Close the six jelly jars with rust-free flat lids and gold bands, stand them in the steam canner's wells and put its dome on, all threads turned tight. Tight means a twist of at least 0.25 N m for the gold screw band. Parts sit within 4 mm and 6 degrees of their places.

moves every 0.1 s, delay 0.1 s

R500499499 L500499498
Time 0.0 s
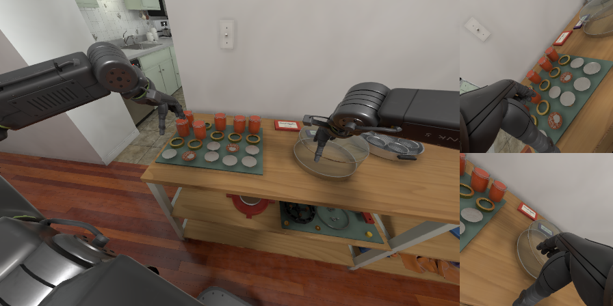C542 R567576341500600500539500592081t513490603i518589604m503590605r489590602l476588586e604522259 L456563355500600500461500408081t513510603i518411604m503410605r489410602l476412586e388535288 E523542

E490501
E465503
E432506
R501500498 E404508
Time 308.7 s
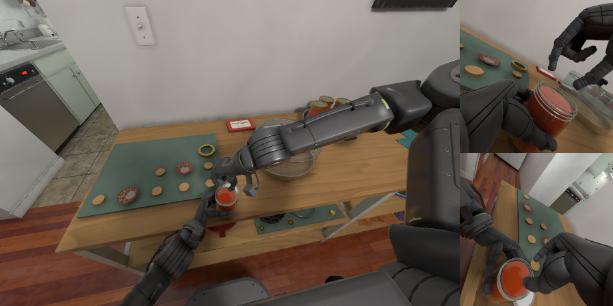C545 R496597313500600500408500540014t513522605i513561605m505537562r492534555l482533550e589528308 L497617311586529541543500410064t512500606i517424605m504424605r489424602l477427591e421625218 E489545

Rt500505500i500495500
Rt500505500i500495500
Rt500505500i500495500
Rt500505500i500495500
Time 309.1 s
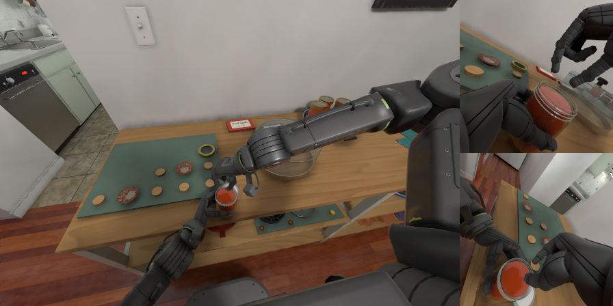C545 R496597313500600500408500540007t513527605i513556606m505537562r492534555l482533550e589528308 L497617311586529541543500410064t512500606i517424605m504424605r489424602l477427591e421625218 E489545

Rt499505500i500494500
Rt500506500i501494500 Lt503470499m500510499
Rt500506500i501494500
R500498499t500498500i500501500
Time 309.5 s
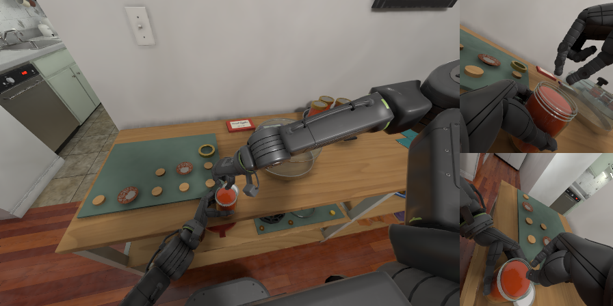C545 R496597313500600500408500540000t513533605i513549606m505537562r492534555l482533550e589528308 L497617311586529541543500410064t512500606i517424605m504424605r489424602l477427591e421625218 E489545

R502495499t500488500i499508500
R504489500t500482499i499514499
R507481502498502501500t500480500i499518500 L499497499500501500500
R510474506496505501500t500480500i500519500 L497496499500503500500
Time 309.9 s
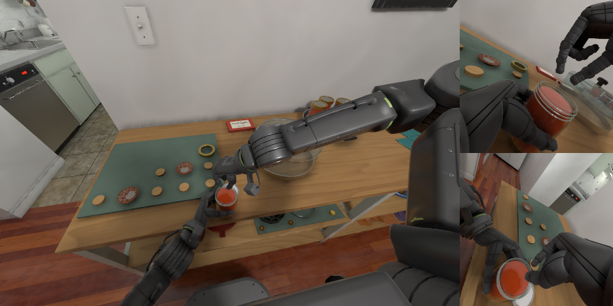C545 R498593314499600499409500541017t513519605i513560605m505537562r492534555l482533550e591526306 L497617311586529541543500410064t513500606i517424605m504424605r489424602l477427591e421625218 E489545

R513471512490512503500t500480500i500519500 L492495498500508500500
R515471518483519505500t500481500i500518500 L486495498500514500500
R516477526476526507500t500482498i500517498 L479496498500520500500
R516482531471532509500e515509491 L475497498500524500500
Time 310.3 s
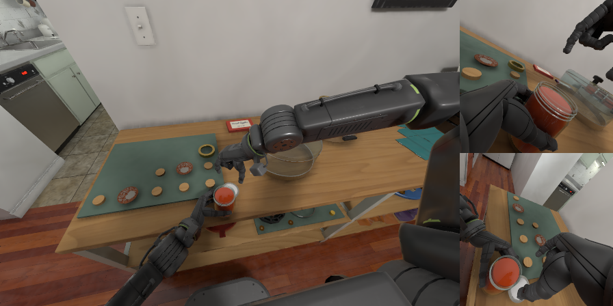C545 R502585318494599486416503554049t513498605i513582606m505537562r492534555l482533550e597526301 L494616311590529531533500406064t513500606i517424605m503424605r489425602l477427591e407618225 E489545

R516487534468535510500e513510494 L472498498500526500500
R517488534467537510500e511510495 L472498498500525500500
R518489534466538510500e508510497 L475499499500520500500
R518490533466538510500e508510497 L479501501500514500500
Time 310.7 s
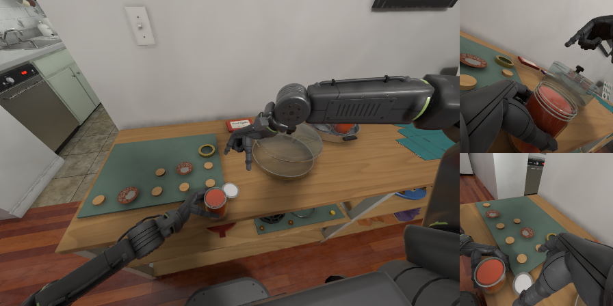C545 R507580329471586457443521580060t513490603i513587604m505537562r492534555l482533550e602530298 L487616309596529503503500400064t513501606i517424605m503424605r489425602l477427591e386597238 E489545

R518490533467538510500e506509498 L487502501
R518490532467537510500e505507498 L493502500
R518490531467537510500e504506498
R517490530467537510500e503503498
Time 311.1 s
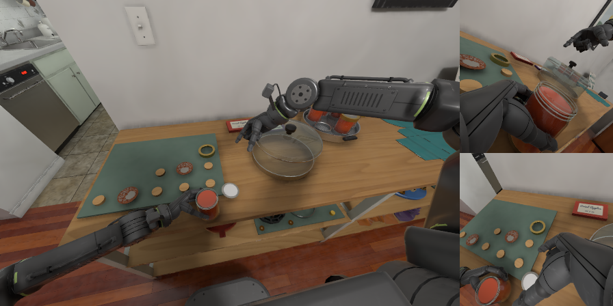C545 R512575341436556447481555581060t513490603i513587604m505537562r492534555l482533550e604532297 L482617309596529495494500400064t513501606i517424605m503424605r489425602l477427591e383589242 E489545

R517490530466538510500
R516490529467537510500e504508499 Lt501469499i500520499
R515491526470534509500
R513492522474530508500
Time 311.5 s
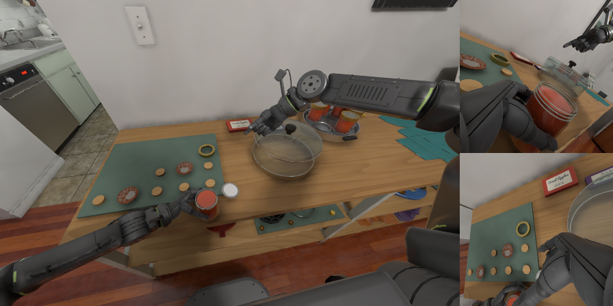C545 R517571352411528465504583556060t513490603i513587604m505537562r492534555l482533550e605534297 L482617309595529494494501400064t513501606i517424605m503424605r489425602l477427591e382588242 E489545

R510493517480523506500
R506495511486516505500
R503497505
R501499501497504501500
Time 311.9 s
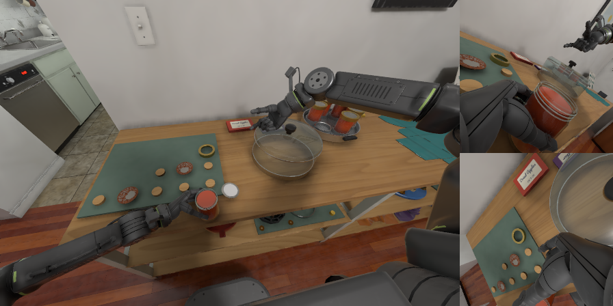C545 R519569358404518480509592538060t513490603i513587604m505537562r492534555l482533550e606535297 L482617309595529494494500400064t513501606i517424605m504424605r489425602l477427591e382588242 E489545

hold
R500499499
hold
hold
L500500499t501485501i500510500m500505500r500503500
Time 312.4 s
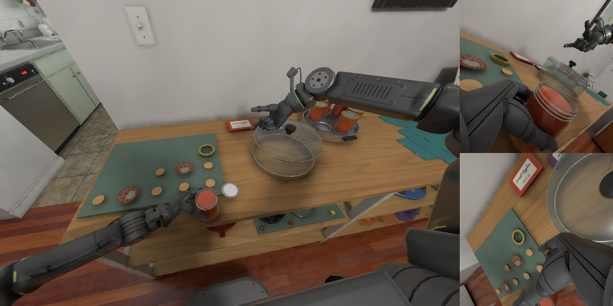C545 R519569358403517482510593536060t513490603i513587604m505537562r492534555l482533550e606535297 L482617309595529494494501400064t513501605i517424605m504424605r489425602l477427591e382588242 E489545

Lt500499500i500501500m500501500r500501500
Lt500501500i500499500m500499500r500499500l500499500
Lt500501500i500498500m500498500r500498500l500498500
Lt500501500i500498500m500497500r500497500l500497500
Lt500501500i500497500m500497500r500497500l501499500
Lt500504499i500489499m500489500r500491500l500491496
Lt500505499r500488500l500490496
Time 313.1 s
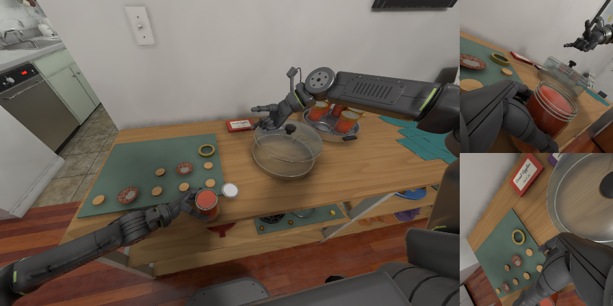C545 R519569358403517482510593537060t513490603i513587604m505537562r492534555l482533550e606535297 L482617309595529494494500400074t512505605i517418605m503419606r489420602l478423591e382588242 E489545

Lt500505499l499489495
hold
Lm500499500
hold
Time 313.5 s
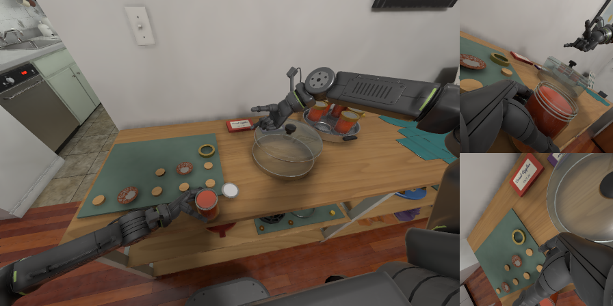C545 R519569358403517482510593536060t513490603i513587604m505537562r492534555l482533550e606535297 L482617309595529494494500400081t512511603i517411604m503411606r489410602l477413586e382588242 E489545

Lt500501500
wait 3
L498498499
L495497500
L489494500
L481490500
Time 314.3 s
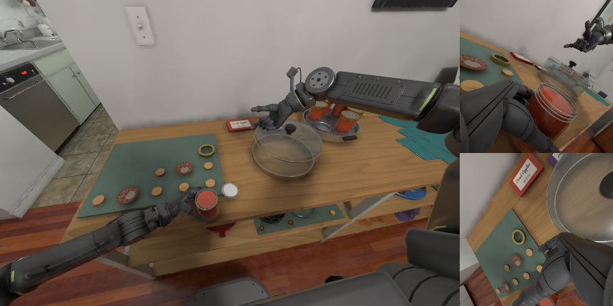C545 R519569358403517482510593536060t513490603i513587604m505537562r492534555l482533550e606535297 L480616309595529494494500400081t512511603i517411604m503411606r489410602l477413586e381587242 E489545

L475483502500500502500
L472475505500499505500
L475464510500498512500
L481453515500496519500
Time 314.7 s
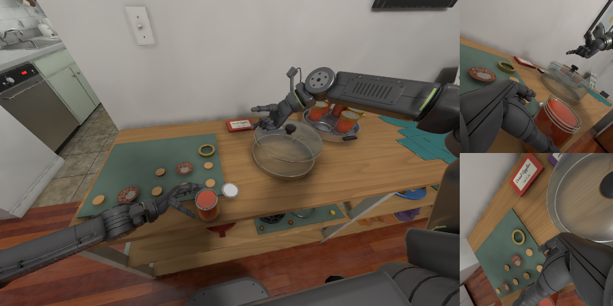C545 R519569358403517482510593537060t513490603i513587604m505537562r492534555l482533550e606535297 L472609311594535495495500400081t512511603i517411604m503411606r489410602l477413586e376572243 E489545

L488444519500494526500
L495439522500492532500
L506444522499492537500e514435539
L518457521498493541500e530435557
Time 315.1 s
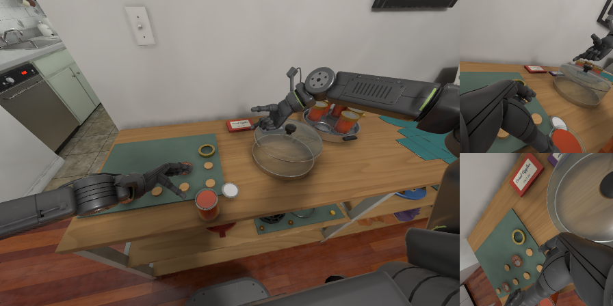C545 R519569358403517482510593537060t513490603i513587604m505537562r492534555l482533550e606535297 L469591319576565502504498400081t513511603i517411604m503411606r489410602l477413586e376550250 E489545

L533477520498494544500
L547497518497495546500
L559513517496495547500e604447590
L566524515496495547500e632447578
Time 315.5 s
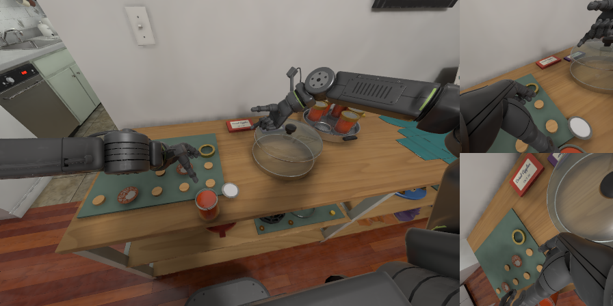C545 R519569358403517482510593536060t513490603i513587604m505537562r492534555l482533550e606535296 L480588325533594501512497401081t513511603i517411604m503411606r489410602l477413586e398530278 E489545

L564530513497495543500e640460557
L556534509498496537500e626486538
L543537504499498528500e593517527
L530539499499499517500e559535521
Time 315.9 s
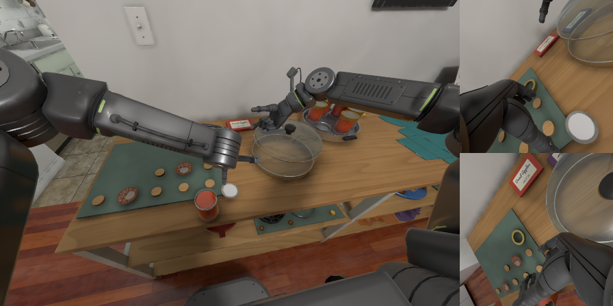C545 R519569358403517482509593536060t513490603i513587604m505537562r492534555l482533550e605535296 L497600330487599497518500402081t513511603i517411604m503411606r489410602l477413586e439522294 E489545

L519539496499500508500
L512537495500500503500
L508531495
L505522495
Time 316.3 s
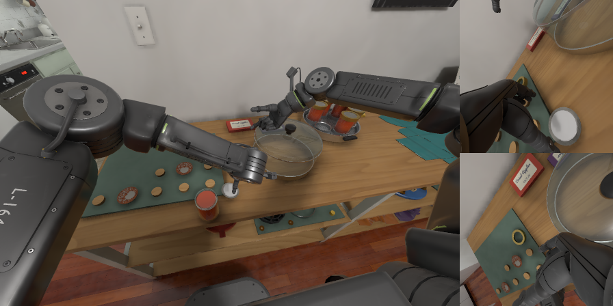C545 R519569358403517482510593536060t513490603i513587604m505537562r492534555l482533550e606535296 L502613329479598496519500402081t513511603i517411604m503411606r489410602l477413586e449533298 E489545

L503513496
L501506498
hold
hold
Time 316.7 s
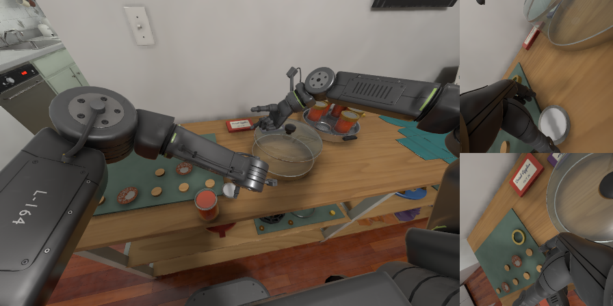C545 R519569358403517482510593536060t513490603i513587604m505537562r492534555l482533550e605535296 L503616328480598497518501402081t513511603i517411604m503411606r489410602l477413586e450535299 E489545

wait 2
Lm500505500r500502500
Li498500500m500526496r500517501l500506503
Li496500500m501546479r501544490l502530505
Li496500500m501545465r502553465l505551489
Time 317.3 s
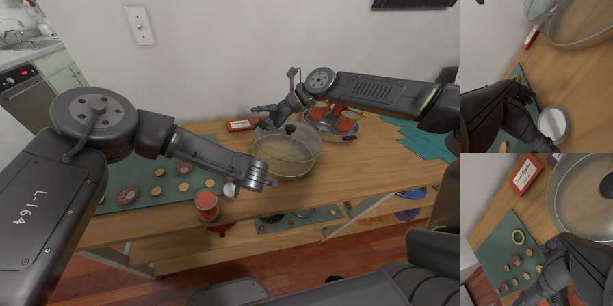C545 R519569358403517482510593536060t513490603i513587604m505537562r492534555l482533550e605535296 L503616328480598497518501402069t513511603i515411604m505446595r490440600l478430592e450535299 E489545

Lm501528462r502539456l505547467
Lm500508478r501515466l503526460
Lm501502490l501506475
Lm500501496l500500490
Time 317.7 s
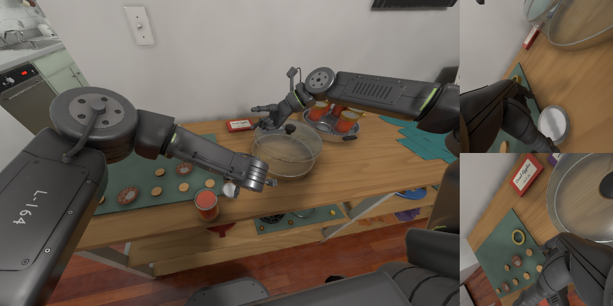C545 R519569358403517482510593536060t513490603i513587604m505537562r492534555l482533550e605535296 L503616328480598497518501402061t513511603i513412604m505462565r491467559l482468554e450535299 E489545

Lt500497501i499503501r501500496l500499496
Lt500496501i500504501
Lt500485503i500515503m500500498l501500498
Lt500497500i500501500m501500500l501500500
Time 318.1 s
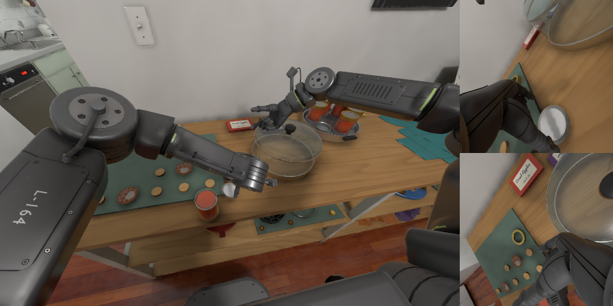C545 R519569358403517482510593536060t513490603i513587604m505537562r492534555l482533550e605535296 L503616328480598497518501402052t513506605i513418606m505464562r492467556l482467550e450535299 E489545

Lt500501500
L499500499m500500501
L499502498
L497507498
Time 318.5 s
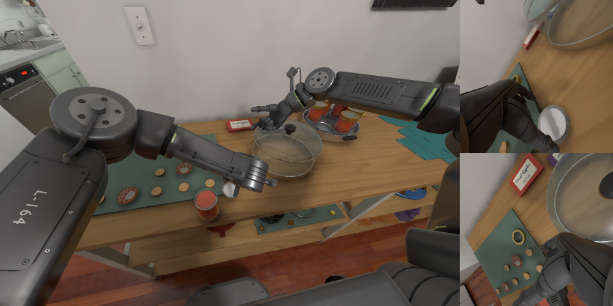C545 R519569358403517482510593536060t513490603i513587604m505537562r492534555l482533550e605535296 L503616328480598497518501402054t513507604i513416605m505464563r492467556l482467550e450536299 E489545

L496512498e497514503
L495515498
L495516498
L496515498
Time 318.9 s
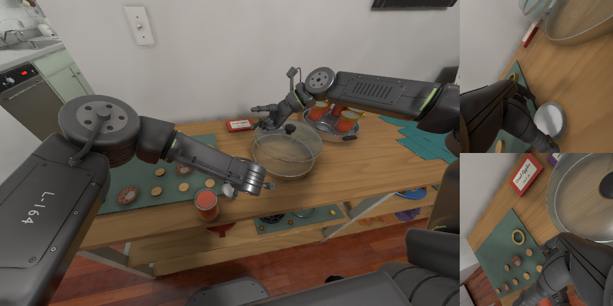C545 R519569358403517482510593536060t513490603i513587604m505537562r492534555l482533550e605535296 L502622328480598497518501402054t513507604i513416605m505464563r492467556l482467550e449540300 E489545

L497514498
L498510498
L498507499
hold
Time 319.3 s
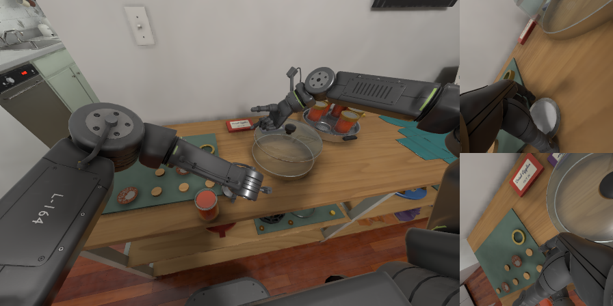C545 R519569358403517482510593536060t513490603i513587604m505537562r492534555l482533550e605535296 L501625328480598497518501402054t513506604i513416605m505464563r492467556l482467550e449543300 E489545

hold
L499500499
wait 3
L499500499e497506501
Re500504502 Le497505500
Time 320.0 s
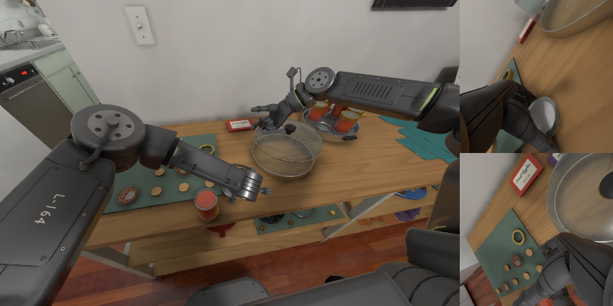C545 R519569358403517482510593536060t513490603i513587604m505537562r492534555l482533550e605535296 L501626328480598497518501402054t513506604i513416605m505464563r492467556l482467550e449543301 E489545

hold
hold
hold
hold
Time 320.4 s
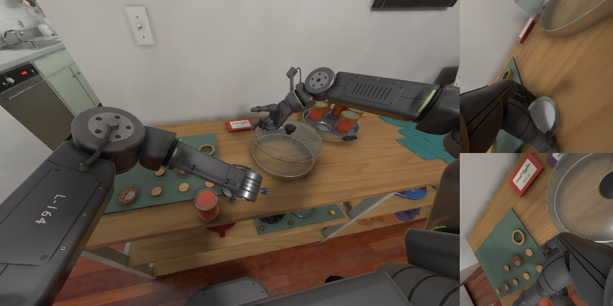C545 R519569358403517482510593536060t513490603i513587604m505537562r492534555l482533550e606536296 L501626328480598497518501402054t513507604i513416605m505464563r492467556l482467550e448544301 E489545

Lt500495500i500506500
hold
Li500506500
Lt500496500i500505500
Lt500495500i500506500
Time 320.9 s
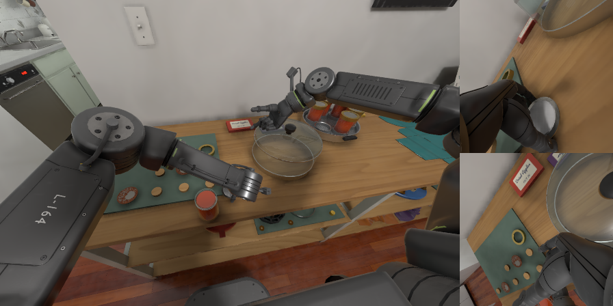C545 R519569358403517482510593536060t513490603i513587604m505537562r492534555l482533550e606536296 L501626328480598497518501402046t513502605i513423605m505464563r492467556l482467550e448544301 E489545

Li500506500
Lt500497500i500504500m500500499
Lt500494501i500506501m500500498r500500498l500500498
Lt500493501m500500497
Lt500491501i500508501r500500497l500500498
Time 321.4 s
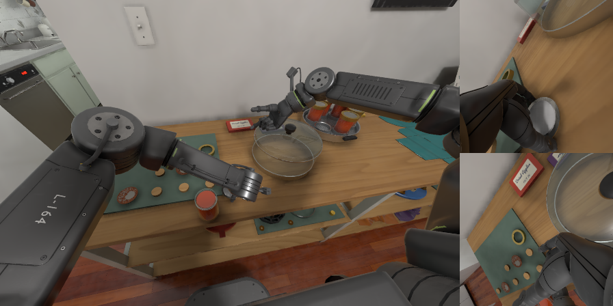C545 R519569358403517482510593536060t513490603i513587604m505537562r492534555l482533550e606536296 L501626328480598497518501402044t513500604i513425605m505464561r492467554l482467549e448544301 E489545

Lm500500497l500500498
hold
Lm500500497r500500498l500500498
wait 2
L499498499
L499495499m500499499r499499499l500499499
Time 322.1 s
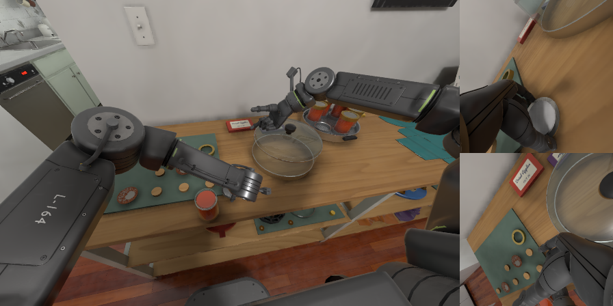C545 R519569358403517482510593536060t513490603i513587604m505537562r492534555l482533550e606536296 L501626328480598497518501402043t512500605i512425606m505464557r492467551l482467546e448544301 E489545

L499490500500500499500
L498485502500500498500
L496478506501500496500
L494472509501500492500
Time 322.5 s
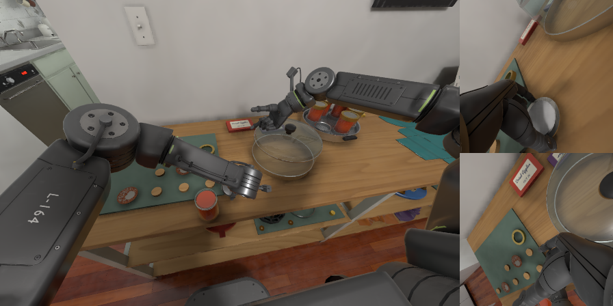C545 R519569358403517482510593536060t513490603i513587604m505537562r492534555l482533550e606536296 L500621329482598497518500402044t512500605i512425606m505463556r491466550l482466545e446541300 E489545

L491466514502500487500e461492495
L487462519502499482500
L484461522503499477500
L482461523504499473500
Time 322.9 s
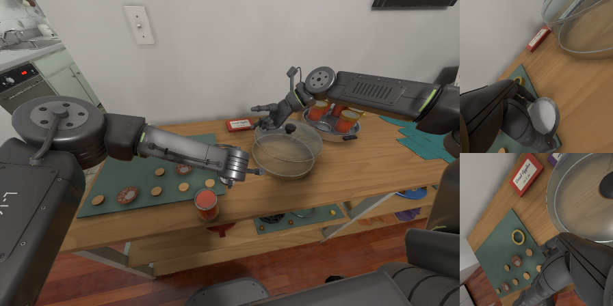C545 R519568358403517482510593536060t513490603i513587604m505537562r492534555l482533550e606535296 L498609335501600499519499402044t512500605i512425606m505463556r491466550l482466545e431538298 E489545

L481466521505499469500
R499500498 L480472518505499467500e439512477
R495502498 L479480514505498464500
R491505497 L478486511505498463500
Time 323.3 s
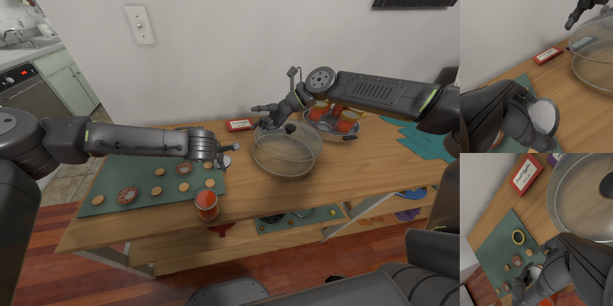C545 R519569358403517482510593536060t513490603i513587604m505537562r492534555l482533550e606536296 L492599342538592505520498402044t512500605i512425606m505463556r491466550l482466545e411542290 E489545

R484509496 L478492509505498461500
R478513495 L479495508506499461500
R471518494 L479497507506499460500
R466521493 L480498506506499460500
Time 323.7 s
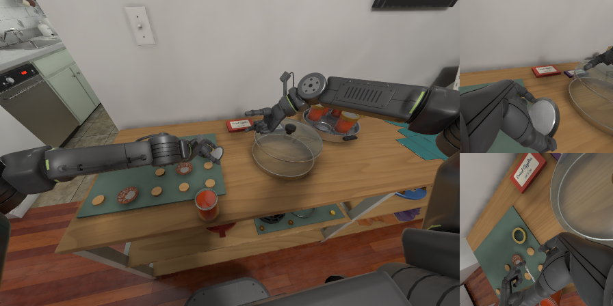C545 R512573357403517482510593537060t513490603i513587604m505537562r492534555l482533550e603536299 L487595346575565512519495402044t512500605i512425606m505463556r491466550l482466545e394557279 E489545

R463523492e479499518 L480499506506498460500
R462524492e476497519 L481499506506498460500
R463524492 L482500506505498461500
R465523492 L483500505505499463500
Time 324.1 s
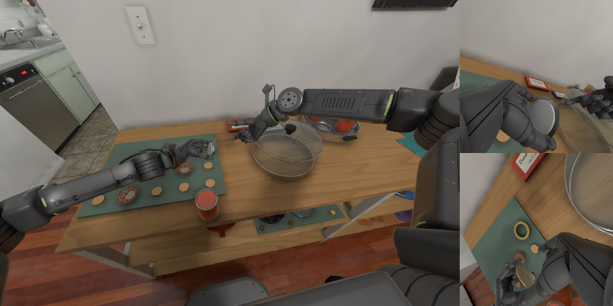C545 R499582355403517482509593537060t513490603i513587604m505537562r492534555l482533550e596535305 L481593349596524516518493402043t512500605i512426606m505463556r491466550l482466545e389577267 E489545

R469520493 L485501505504499467500
R475516494 L488501504504498472500
R482512495 L492501503503498479500
R488508496 L495500502502499485500
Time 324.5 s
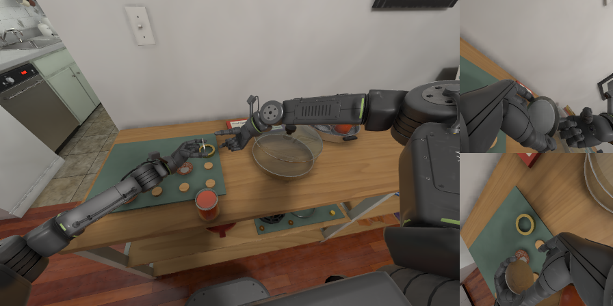C545 R490588353403517482510593536060t513490603i513587604m505537562r492534555l482533550e589536310 L477592350598490517517492402043t512499605i512426606m505463556r491466550l482466545e394594260 E489545

L498500501
hold
hold
L501500499500499499500
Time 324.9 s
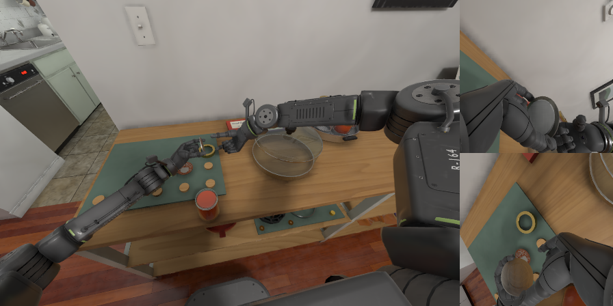C545 R488589352403517482510593536060t513490603i513587604m505537562r492534555l482533550e588536311 L476592351597483518516491402043t512499605i512426606m505463556r491466550l482466545e396597259 E489545

hold
hold
hold
R497500499500499500500t500501501i500498501
